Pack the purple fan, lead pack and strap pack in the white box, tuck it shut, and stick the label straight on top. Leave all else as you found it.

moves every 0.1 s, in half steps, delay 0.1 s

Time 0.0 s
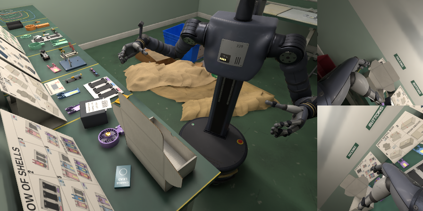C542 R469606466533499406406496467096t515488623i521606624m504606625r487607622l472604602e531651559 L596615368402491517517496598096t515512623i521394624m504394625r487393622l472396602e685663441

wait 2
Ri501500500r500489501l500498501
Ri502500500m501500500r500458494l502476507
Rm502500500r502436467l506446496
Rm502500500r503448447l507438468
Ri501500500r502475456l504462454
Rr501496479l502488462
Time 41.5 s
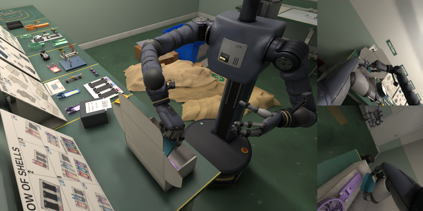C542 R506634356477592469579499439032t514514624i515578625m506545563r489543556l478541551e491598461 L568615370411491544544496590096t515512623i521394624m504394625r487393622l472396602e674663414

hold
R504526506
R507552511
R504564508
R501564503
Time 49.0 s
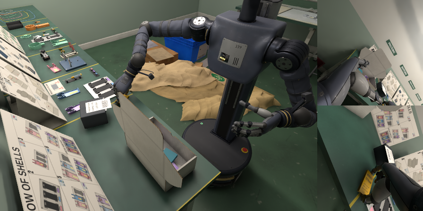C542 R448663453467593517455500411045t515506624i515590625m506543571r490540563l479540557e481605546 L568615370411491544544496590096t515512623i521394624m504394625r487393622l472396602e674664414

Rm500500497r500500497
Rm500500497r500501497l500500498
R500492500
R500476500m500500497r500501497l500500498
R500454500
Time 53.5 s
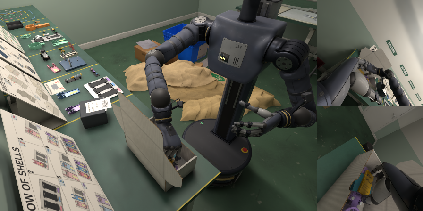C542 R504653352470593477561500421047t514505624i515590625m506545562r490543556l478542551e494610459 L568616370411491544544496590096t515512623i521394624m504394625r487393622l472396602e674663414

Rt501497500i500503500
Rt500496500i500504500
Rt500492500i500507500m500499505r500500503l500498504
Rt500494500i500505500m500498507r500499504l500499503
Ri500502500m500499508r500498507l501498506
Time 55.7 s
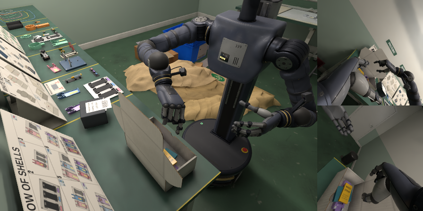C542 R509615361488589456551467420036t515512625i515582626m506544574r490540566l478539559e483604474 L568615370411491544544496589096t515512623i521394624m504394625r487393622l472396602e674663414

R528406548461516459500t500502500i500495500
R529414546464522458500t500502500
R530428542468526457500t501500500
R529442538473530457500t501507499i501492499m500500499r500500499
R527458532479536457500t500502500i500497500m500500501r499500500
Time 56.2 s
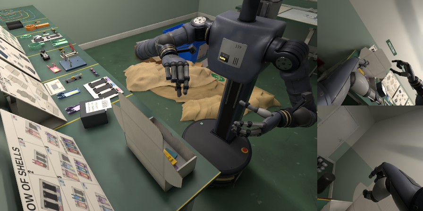C542 R517592372506571430521430432024t515519625i515573626m506544574r490540566l478539559e480614487 L568615370411491544544496589096t515512623i521394624m504394625r487393622l472396602e674663414

R523472525485540457500i500501500m500500501
R519488519492542457500m500500501r500500501
R514500513498544457500
R506508506504546457500e538504439
R497512497511548462500e510456446
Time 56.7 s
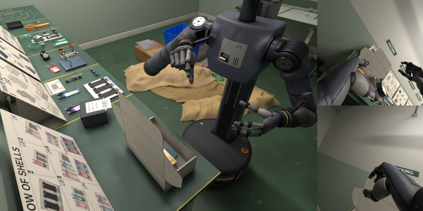C542 R523583380503556417463424447021t515521625i515572625m506543575r490540566l478540559e492631475 L568615370411491544544496590096t515512623i521394624m504394625r487393622l472396602e674663414

R476508479517550470500e495420447
R450504462524548479500e504420444
R428498446530540491500e514428446
R415492435534530501500e513432456
R408490430535524508500e514424460
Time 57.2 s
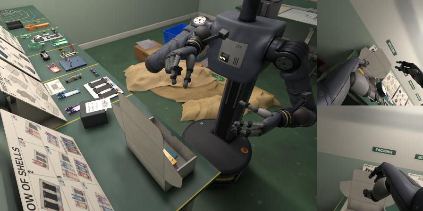C542 R513584373484570430426445461021t515521625i515572625m506543575r490540566l478540559e494615461 L568615370411491544544496590096t515512623i521394624m504394625r487393622l472396602e674663414

R410490431535518510500
R420492439530514510500
R433494449525512508500
R454496463516508508500e518454479
R472496478511504506500e509464492
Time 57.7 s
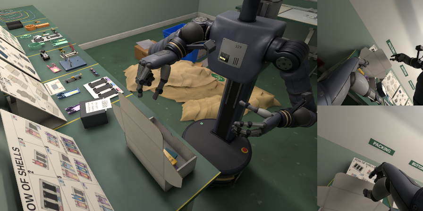C542 R489583357469585458422452459021t515521625i515572625m506543575r490540566l478540559e499597452 L568616370411491544544496590096t515512623i521394624m504394625r487393622l472396602e674663414

R486498491
hold
hold
hold
R497516497t500506500i500495500
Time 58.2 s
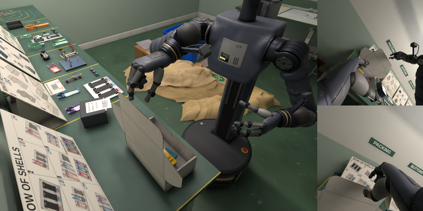C542 R485582354466586463423452459021t515521625i515572625m506543575r490540566l478540559e501592450 L568615370411491544544496590096t515512623i521394624m504394625r487393622l472396602e674663414

R495530496
R494536494t500506500i500495500
R494532494499500502500t500502499
R494532494t501507498i501492498m500500498r500500498l501500499
R495528496t500502499i500497499m500500499r500500499l501500500
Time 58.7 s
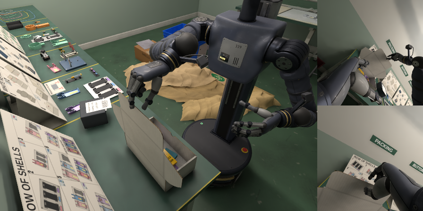C542 R484589352466586463423452458012t515528624i515567626m506543574r490540566l478540559e500597451 L568615370411491544544496590096t515512623i521394624m504394625r487393622l472396602e674663414

R497518497t501508499i501492498m500500498r500500498l500500499
Rt500512497i501489497m500500497r500500497l500500497
Rt501513496i502487496
Rt499496501i499504501m500500502r500500502l500499502
Rt500498501i499502501m500500502r500501502l500500502
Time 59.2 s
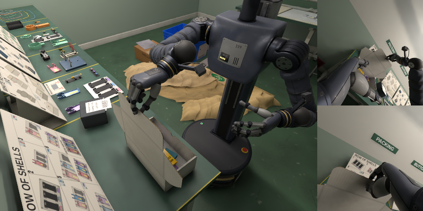C542 R483593352466586463423451459000t516538622i517556623m506543571r490540563l479540557e500599451 L568615370411491544544496590096t515512623i521394624m504394625r487393622l472396602e674663414

Rt500505499i500496499m500500498r500501499l500501499
Rt501512496i502489496m500500497r500500497l501501497
Ri502490497m500500497r500500497
Rt501509497m500500497r500500497l501501498
R503498503499500502500m500500497l500500498
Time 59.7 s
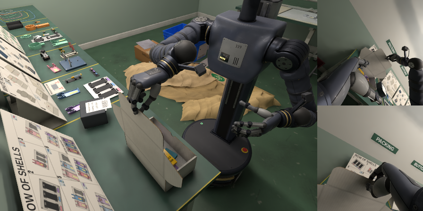C542 R484593352466586463423451459000t516540622i517554623m506543570r490540562l479540556e500599451 L568615370411491544544496590096t515512623i521394624m504394625r487393622l472396602e674663414

R516502514492500512500i501491497m500500497r500500497l500500498
R531508526484500522500t501509497m500500497l500500498
R535514529480500527500i501490496m500500497r500501497l500501498e478536528
R530520525478500528500t501510497l500501498e480534527
R523526519478500528500m500501498
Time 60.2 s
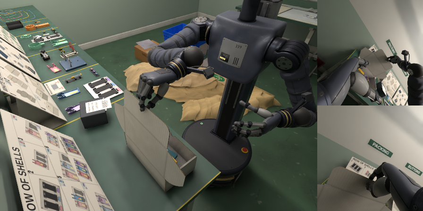C542 R489594356454576454431437464000t516541622i517554623m507544565r491541558l479541553e497605455 L568615370411491544544496589096t515512623i521394624m504394625r487393622l472396602e674663414

R519534517478502528500t501509497i502489496r499501499l500501499
R518544515478502528500t501507498i502487495
R514554513480500529500
R508562509480500529500t500503500i503485494r500501499e497540520
R504564506478502528500e503538516
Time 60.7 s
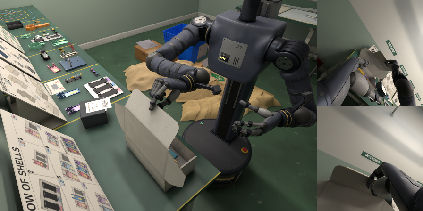C542 R495600361436549440452414481000t516545621i516556624m507545563r490542556l478542551e494615461 L569615370411491544544496590096t515512623i521394624m504394625r487393622l472396602e674663414

R501556503480502527500t500506498e507534511
R502546501484500522500t500506497i501490496e508530507
R500528500492500512500t500503499i500497499e505516504
R498512499t500500499i499501500
Rt500499500i500503500
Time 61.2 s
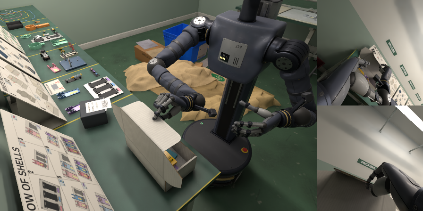C542 R496611361429524434471404496000t516541623i517554624m507545563r490543556l478542551e496623464 L568615370411491544544496590096t515512623i521394624m504394625r487393622l472396602e674663414

Rt500498500i500503500
Rt500497500i500503500
R498502499
hold
hold
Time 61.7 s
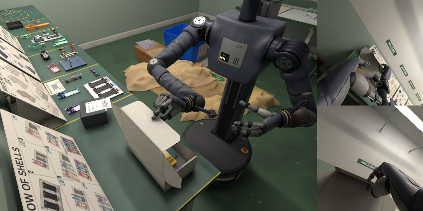C542 R496612361428524435472404496000t516538622i517560624m507545563r490543556l478542551e496623464 L568615370411491544544496590096t515512623i521394624m504394625r487393622l472396602e674663414

hold
Ri500498499 Lm500501500
Li498500500m500515500r500508501l500501501
Li496500500m500547485r500538496l502520507
Li495500500m501555465r502563471l505552498
Ri500498500 Lm502543453r502554450l507563471
Li498500500m502518464r502528451l505542452
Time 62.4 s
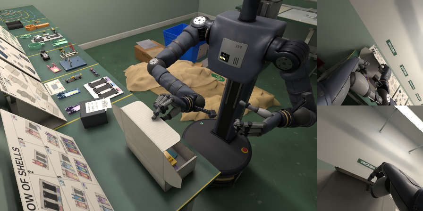C542 R496612361428524435472404496000t516538622i517560624m507545563r490543556l478542551e496623464 L568615370411491544544496590081t515512623i517394624m504438611r487433616l474419609e674663414

Lr501505472
Lm501501494l500500482
Ri500498500 Lr500499497
R505500504t500490501i499507500m500498503r500499502l500499501 L492490491497502497500t500492501i500508501r500500499l501500498
R514496513t499488502i498510501m500499507r500498506l501498505 L479470476491506489500t500488501i500511501r500500499
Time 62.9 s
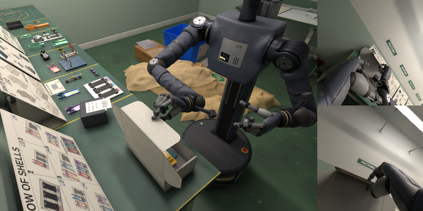C542 R496612361428524435472404496000t516538622i516560624m507545563r490543556l478542551e496623464 L568615370411491544544496590072t515512623i516395624m506456575r490460567l478461561e674663414

R524494521t500489502i498512501m500499507r500499505l500498503 L462450457485510482500t500488501i500512501
R531496526t500494501i499509501m500500506r500499503l501498505 L448432442481514476500t500488500i500513500
R527490526501498498500t500496500i499506500m500500505r500498503l500499504e494500504 L442428434478514471500t500487500i500514500e467398332
R512478525501496492500t500497500r500498503e486490510 L443440432478512471500t500487500i500513500e464390359
R498464525503496486500r500500502e482486515 L442452434479512474500t500488500i500513500
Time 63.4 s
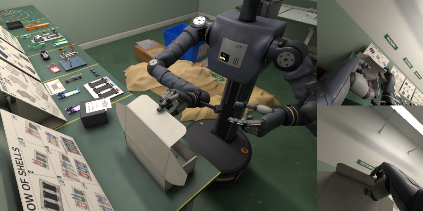C542 R502611366429524434471404495018t515526624i515574626m507543571r490541561l479539556e495624465 L559604359415510552552500585048t515497624i516412625m507456574r490460566l479461560e668648379

R477446524505492479500i500498500r500500502l501500502e473476524 L438468428479512476500t500489500i500511500e416432418
R456424523506488470500i501496500e461464533 L428484420477512475500t500491500i500505500e393450436
R443412525509486463500i501495500r500500502e459454539 L418504417477512473500t500502500e387454448
R438406527510484459500r500501501e461450540 L417520416477512473500t501491498i501513497m500500498r500500499l500500498
R432410532509482456500e464450545 L416532418479512476500t500498500i499502500m499500500r501500500l500500499
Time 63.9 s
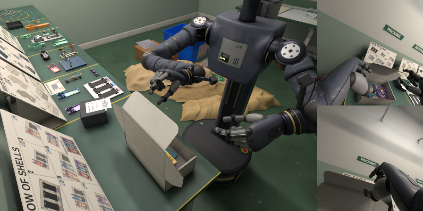C542 R495595373443544430450414487020t515523624i515573625m507543574r490539565l479539560e487616472 L540597336430544556564502577023t515480624i516427625m507456574r490460566l479461560e644629357

R424424535511482451500e466454550 L416540418481512476500t500489498i500509498m500500499r500500499
R417454537512480447500i500499500e470468555 L420542426482510479500t501478495i502517495m500500497r500500497l500499498
R414492536512478447500e475488561 L429538436483510482500t500502501i500496501m500500501r500500501l500500501
R418530535511478449500 L446528454486506485500
R423562533511480449500 L465518473491504490500m500500502r500500502
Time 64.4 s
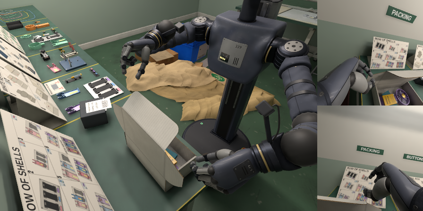C542 R477579381478567429423443470019t515523624i515571625m507543574r490540566l479539560e478607487 L521606317446564555572501570000t516464621i517444622m506456572r490460564l479461558e615613353

R429582528510482453500 L481512487495502496500
R434590526509484456500
R441586524509486463500
R450574521507488468500 L499500502498500499500
R465554516506492477500
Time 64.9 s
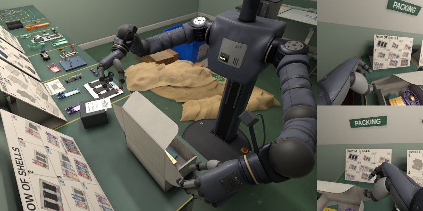C542 R457601390526573437414488451019t515523624i515571625m507543574r490540566l479539560e477615500 L515610311452570552574500568020t515478625i516430625m506456574r490460566l479461560e608608354

R478534509503494486500 L500500500
R488518504502496494500
R496506501501500498500
hold
hold
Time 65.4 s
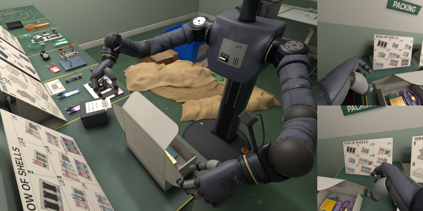C542 R452610393538570440416500446019t515523624i515571625m507543574r490540566l479539560e477617501 L515610311452571552574500568020t515478625i516430625m506456574r490460566l479461560e608608354

R503502499i500499500 L499502502t500497500i500501500
R510512491t500505500i500495500 L492512510i500502500
R517524482502500501500 L487522519t500492499i500506499m500500499r500500499l500500499
R519528477t500503499i500496499l500500499e503506491 L484528522t500498500i500501500m500500501r499500500l501500500
R520528477t500508498i501492498m500501498r500500498l500500498 L484528522t500493499i500506499m500500499r500500499l500500499
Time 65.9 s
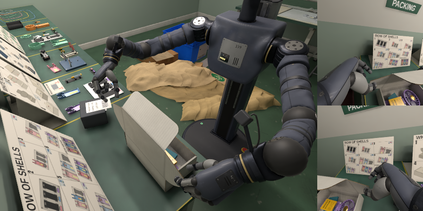C542 R454612391538571440416500446014t515526624i515568626m507543574r490540566l479539560e478619500 L514612313452571552574500567015t515474625i516432625m506456574r490460566l479461560e609610354

R518526479t500501500i500498500m499501500r499500500l500500499 L485526520t499500500i499501500m500500501r500500501l501500500
R515522482t500506499i500494499m500500499r500500499l500500499 L487522519t500496499i500504499r500499500
R508512490t501509498i501491498m500500497r500500497l500500498 L492514510t500502500i500499500r500500501l500500501
Rt500497501i500503501m500500501r500500501l500500501 L499502504
R502500501
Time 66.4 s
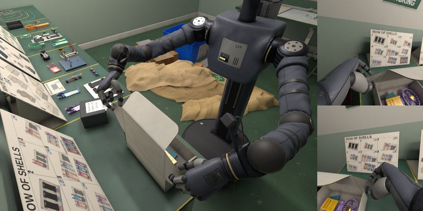C542 R458619386538571440416500446003t516534623i516560624m507543572r490540564l479539558e479621498 L510618318452571552574500567009t515470624i516436625m507457574r490460566l479461559e609616355

Rt499497502i499502502 Lt500497501i500501501
Rt500503500 Lt500496500i500502500
Rt500505500i500494500 Lt500495500i500503500
Rt500505500i501494500 L500500500t500495500i500505500
Rt500504500i501494500 Lt500496500i500503500
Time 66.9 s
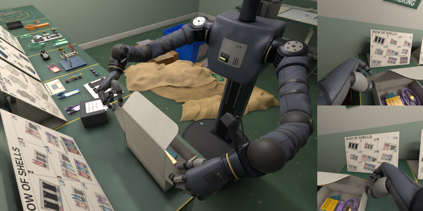C542 R458619386538571440416500446004t515533624i515560626m506544574r490540566l479539560e479621498 L510618318452571552574500567007t515468624i516436625m506456574r490460567l478461560e609616355

Rt500504500i501494500 Lt500496500i500504500
Rt500504500i501494499 L500500500t499495500i500504500
Rt500504500 Li500504500
Rt500504500i500498500 Lt500496500i501504500
Rt500503499i500496499 Lt500495500i500505500
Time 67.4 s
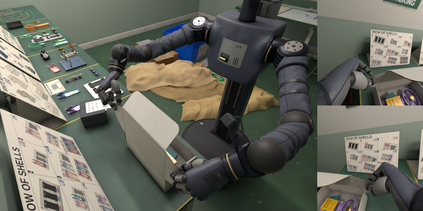C542 R458619386538571440416500446000t515538625i517553626m506544574r490540566l478539560e479621498 L510618318452571552574500567000t515462625i516442625m506456574r490460567l478461560e609616355

Rt500508497i501490496m500500498r500501498l500500498 Li500504500
Rt501512495i503484494m500500497r500500497l501500497 Lt500499500i500505500
Rt501513495m500500497 Lt501494498i501505498m500500499r500500499l501500499
Rt501514495m500500497r500500497l501501497 Lt501489496i502510496m500500497r500500497l501500497
R502498501m500500497r500500497 L501500503500498500500t502483493i503513494
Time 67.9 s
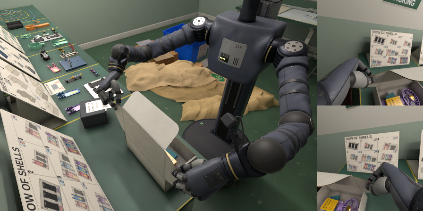C542 R458619386538571440416500447000t515540624i518551626m506544571r490540563l479539557e479621498 L510618318452571552574500567000t515460625i516446626m506456574r490460566l479461560e609616355

R511498506501512498500i501486494m500500497l500500498 L508500509500486500500m500500497r500500497l501500497
R522498510500526500500t501513495m500500497r500500497l500500498 L514500515500474500500t502485494i502514494m500500497r500500497l501500497
R528498510500532500500 L518498523500468500500t501487495m500500497r500500497
R530500506500534500500t502513495m500500497r500501497l500501498 L514498526500466500500t502487495m500500497r500500497l500500498
R531500502500534500500 L509500529502466501500m500500497r500500497l500500498
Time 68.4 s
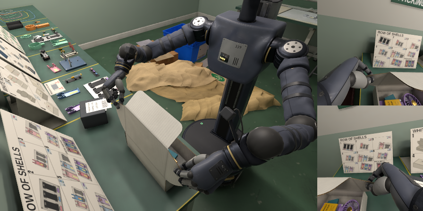C542 R461618388528571435408500461000t515540624i518551626m506544567r490540559l479540554e479623500 L512618320444571543561500579000t514457624i517446626m507456569r490460562l479461555e617621355

R534502499500534500500t504512496m500500497l500501498 L506502532502466501500
R542504495500534500500m500501498r500501499 L505504540502468501500m500500497r500499497l500499498
R546506495498532499500 L505506546501470503500e515516505
R546508495498532499500 L507508547499470502500m500500497
R546510495498532499500t501513495r499501499l500501499e517508455 L505512546500468500500
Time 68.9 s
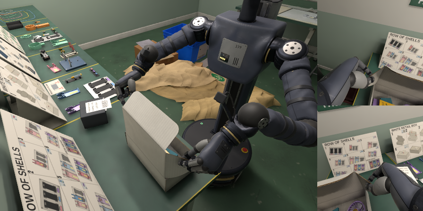C542 R469619388505571429400500492000t516539624i517552626m506545563r490541557l478541551e482626494 L515619328433570523533500595000t515457624i516445626m507456565r490460558l479460552e624627356

R544510490498532499500e520506448 L500510542501468503500m500499498r499499499l500499499
R537508485498532499500e521502444 L496508537501468503500
R530504481497532501500 L487504532501468503500
R524502479496532501500 L482502528502470505500r500498499l500499499
R523506482493526502500 L489506526502476507500
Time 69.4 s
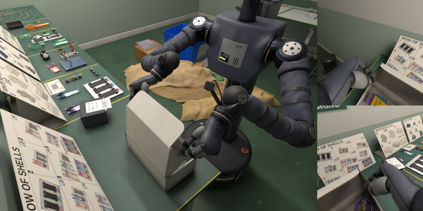C542 R477620386482569430403500524000t518538624i517553626m506545563r490542556l478542551e487627480 L516620336427568500501501600000t517458624i516444626m507455563r490459557l478459551e619631359

R526514492490516503500 L498514525501484509500t498486495
R530524504488506504500 L510524527500492513500
R530532512486500504500t497514495i502483493r500501500 L518532527499500515500
R526538515484498503500 L520538522499504515500
R525542515486496504500 L518542517499504515500e549530512
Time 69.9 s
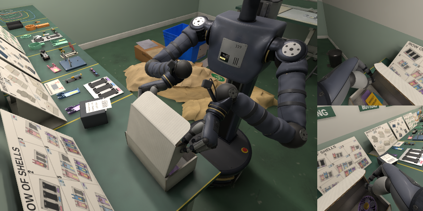C542 R483624387468561427408499539000t517538624i516554626m506545563r490542556l478542551e492632476 L517624342421560488485501599000t517459625i516443626m507455563r490457556l478458550e620638363

R521544513488496504500e503530535 L516544516500504513500
R517546512488496504500e503528535 L514546513500504513500
R514548509489496502500e505530534 L511548510501502511500
R512550508491498501500e509528530 L508550507501502509500
R508548507491498501500 L507548504501504509500
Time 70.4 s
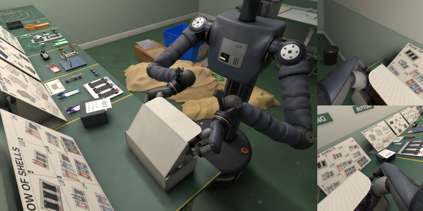C542 R487634391466549420408499539000t515538624i516554626m506545563r490543556l478542551e493641485 L523634345413548487485501599000t514460625i516444626m507455563r490457556l478458550e633646367

R507542504493496502500t501511496i502487495 L505544504500504506500t501488496i502513496
R506528502t501504499i501496499 L501528503501502503500t501496499i501504499
Rt501499500i500501500 L497514501t501501500i500499500
Rt500499500i499503500 Lt500502500i499498500
Rt500497500i500503500 Lt500503500i499496500
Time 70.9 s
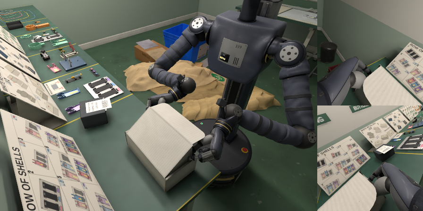C542 R489642392465544417408500538000t515536625i516554626m506545563r490543556l478542551e495645490 L525641346411543487486500599000t514461625i517443626m507455563r490457556l478458550e639650371

R498502499t499496500i499504500 Lt500504500i500496500
Rt500491499i499511499m500500502r500498503l501498503 Lt500510499i499491499m500501505r500502504l500501504
Rt500495500i499511499m500499507r500497504l500499503 Lt500508499i499491499m500501504r500501504l500501503
Ri499510499m500499505r500499505l501498506 Lt501505499m500501508r500502507l501502506
Ri499503499m500497505r500500503l500499503 Li499496499m500500504l501501503
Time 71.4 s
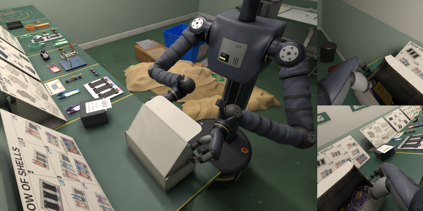C542 R489642392466545417407500538011t515529624i515564625m506544566r490541558l478541553e495645490 L524642346411544488487500599010t514470625i515434625m507456566r490459559l478459553e638650371

R501498503i500498500m500499504r500500502l501498503 L502498501i500502500m500499504r500500504
R509488510r500500502l501499503e508510501 L512488508i500505500m500500502r500500502l500500502
R519476517i500497501m500500502r500500502e515518499 L521476513m499500502r500500502
R520470522m500501502r500500502 L525470513m499500502
R511466525r500500502l500500501 L528466503m500500502r500500502l500500502
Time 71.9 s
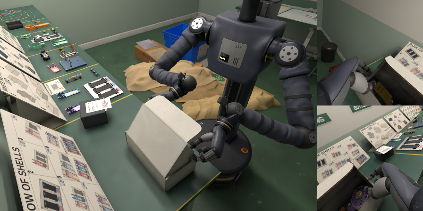C542 R491639394466545417407500538011t515528625i515566625m506542572r490541563l479539558e496647490 L526639347411544488487500599011t515471624i515434625m507456572r490459564l478460558e640650371

R490460535r500500502l500500501 L531460483m500500502
R472452543m500501501 L534452463e534462474
R464448549 L537448454e538454471
R462448548 L538448452e538456475
R470458538 L531458460
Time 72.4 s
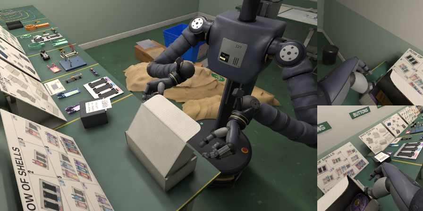C542 R487628404466545417407500538011t515528625i515565626m507544574r490541565l479539559e492644496 L535628341411544488487500599010t515471624i515435625m506457574r490459566l478461559e647642365

R478472526 L522470474
R489486513 L511484487
hold
hold
hold
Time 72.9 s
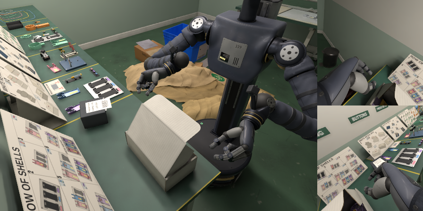C542 R482621411466545417407500538011t515528625i515565626m507544574r490541565l479539559e489641501 L540621335411544488487500599010t515471624i515435625m506457574r490459566l478461559e652636363

R496480488503492499500t500506500i501494500 L500492519489506494500t500510500i500491500
R492456474507482498500e480468485 L498480542479512488500t500518500i500482500
R486428459511472499500t500506500i501494500e472448476 L498468563468516483500t500524500i500476500
R481410449513464498500t500506500i501494500e470436471 L497462577459520478500i500483500
R482402443516456497500t500506500i500494500e472428465 L492458580456524474500
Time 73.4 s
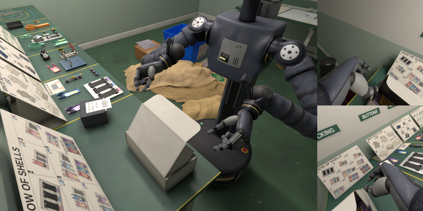C542 R481612405477549416403499526002t515534625i516559626m507544574r490541565l479539559e485634497 L540617343414549488495515599034t515487624i515418625m506456574r490459566l478461559e651634361

R480406436518452496500t500506500i500494500e478426461 L482458576456524474500
R478430429518450496500t500506499i501495499e485434463 L467458567456524474500
R475462424518446496500t500506498i501493498 L450458555456526474500
R473508423520446496500t501510496i502489496m500500497r500500498l500501498 L433458542456526474500
R475548424518446496500t501509497r500500497l501500497 L419458532455524476500
